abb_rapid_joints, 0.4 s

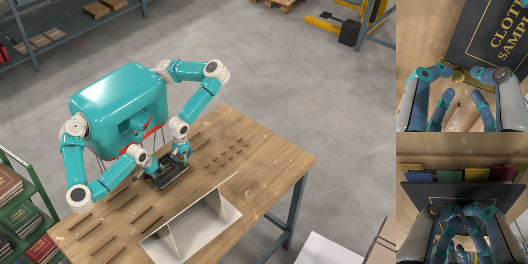R joints 65 46 -64 132 75 -73 -40, 310 -59 57, 1 41 -91, -72 64 28, 10, tips 0 -12 123, 12 0 123, 0 11 123, -12 0 123. L joints 110 37 -102 117 -78 60 -17, 343 67 71, 0 0 -100, -37 -93 0, 35, tips 0 24 123, 25 0 123, 0 -24 123, -28 0 123. Torso joints 430. Base. Camera 1316 -731 1494, -52 48 -71, 71 70 -4
T_ROB_R: MoveAbsJ [64.9,46.3,-64.3,132.0,75.0,-72.7,-39.9], vmax, fine, tool0;
T_ROB_R: g_MoveTo 9.5;
T_ROB_R: Set_thumb [0.0,-11.6,122.8];
T_ROB_R: Set_index [11.6,0.0,123.2];
T_ROB_R: Set_middle [0.0,11.4,123.1];
T_ROB_R: Set_ring [-11.7,0.0,123.1];
T_ROB_L: MoveAbsJ [110.3,37.1,-102.2,116.9,-77.8,60.3,-17.3], vmax, fine, tool0;
T_ROB_L: g_MoveTo 34.8;
T_ROB_L: Set_thumb [0.0,24.4,123.2];
T_ROB_L: Set_index [25.2,0.0,123.3];
T_ROB_L: Set_middle [0.0,-23.9,123.2];
T_ROB_L: Set_ring [-28.0,0.0,123.3];
Set_torso [429.9];
Set_base [0.0,0.0,0.0];

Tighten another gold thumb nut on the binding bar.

T_ROB_R: MoveAbsJ [64.5,46.2,-64.7,131.6,74.5,-72.5,-40.1], vmax, fine, tool0;
T_ROB_R: g_MoveTo 15.1;
T_ROB_R: Set_thumb [0.0,-16.7,125.7];
T_ROB_R: Set_index [17.4,0.0,125.4];
T_ROB_R: Set_middle [0.0,11.4,123.7];
T_ROB_R: Set_ring [-11.4,0.0,123.4];
T_ROB_L: MoveAbsJ [114.2,35.1,-102.7,128.7,-81.7,56.4,16.4], vmax, fine, tool0;
T_ROB_L: g_MoveTo 35.2;
T_ROB_L: Set_thumb [0.0,24.5,123.3];
T_ROB_L: Set_index [24.8,0.0,123.0];
T_ROB_L: Set_middle [0.0,-23.4,123.3];
T_ROB_L: Set_ring [-24.8,0.0,122.9];
